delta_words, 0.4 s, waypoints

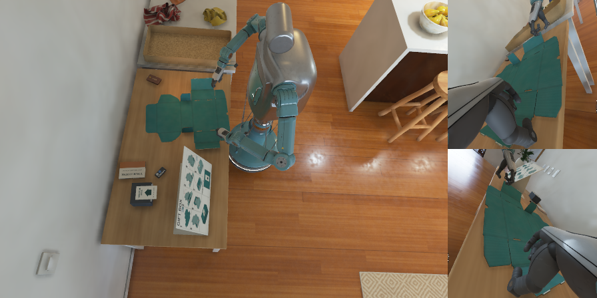R 42 1494 1149, -5 100 -7, -56 -9 -82, 24, tips 17 20 106, 17 74 108, 6 44 74. L 83 1493 737, -7 100 6, 72 9 -69, 24, tips 16 -20 107, 16 -74 107, 6 -44 74. Base. Camera 1544, 6 91 41, 100 -6 0

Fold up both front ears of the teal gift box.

R right 1 down 33 near 12 tipaway 0 close 1t500500500i500499500m500500500 L left 1 down 33 away 12 tipaway 0 open 1t500500500i500500500m500500500 B500500500
